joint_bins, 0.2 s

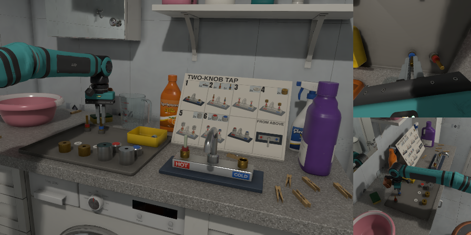R joints -7 15 80 0 85 -18, 807 94 61, 0 0 -100, -42 91 0, 9. Camera -70 -622 381, 89 38 -26, 40 -91 4

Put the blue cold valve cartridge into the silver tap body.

128 128 125 128 131 128 0
